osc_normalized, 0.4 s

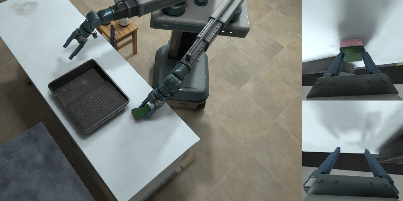R 424 -732 855, 41 -62 -67, 83 55 0, 80. L 728 -280 818, 29 -49 -82, 86 51 0, 51. Camera 1248 -257 1921, -47 1 -88, -9 99 6

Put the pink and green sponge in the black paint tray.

[0.002, 0.002, 0.000, 0.000, 0.000, 0.001, -1.00, 0.238, 0.040, 0.003, 0.000, 0.000, 0.001, -0.22]
